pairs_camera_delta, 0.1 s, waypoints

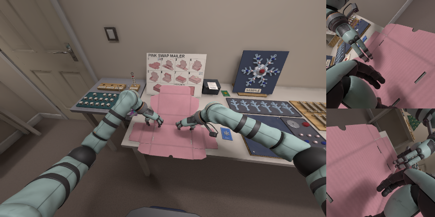R 119 108 589, 3 50 86, -99 -7 8, 48, tips 13 9 104, 18 69 105, 3 70 105. L -50 90 599, 3 68 73, -99 -6 10, 44, tips 13 -10 105, 18 -68 105, 4 -67 106. Base. Camera 534, -2 -71 -71

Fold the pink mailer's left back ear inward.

R: position x=-15 y=+9 z=+10 rotation rx=-0.7 ry=+0.6 rz=+0.0 grip=+1 thumb thumb_x=+1 thumb_y=+0 thumb_z=+0 index index_x=+0 index_y=+0 index_z=+0 middle middle_x=+0 middle_y=+2 middle_z=+0 | L: position x=+1 y=-12 z=+14 rotation rx=-0.2 ry=+0.0 rz=+0.4 grip=-1 thumb thumb_x=+0 thumb_y=+1 thumb_z=+0 index index_x=+1 index_y=+0 index_z=+1 middle middle_x=+0 middle_y=+1 middle_z=+0 | base forward=+0 left=+0 turn_left=+0.0
